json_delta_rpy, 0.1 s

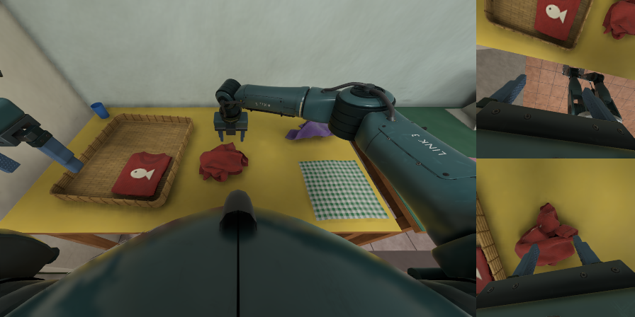R 555 24 140, 17 0 -98, 0 -100 0, 67. L 274 356 350, 0 0 -100, 0 -100 0, 110. Base. Head 0 52. Camera 104 0 586, 62 0 -79, 0 -100 0

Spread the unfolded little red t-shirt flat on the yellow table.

{"right": {"position": {"x": 6.1, "y": 0.7, "z": -7.9}, "rotation": {"roll": 0.2, "pitch": -3.2, "yaw": 0.0}, "grip": 0.59}}
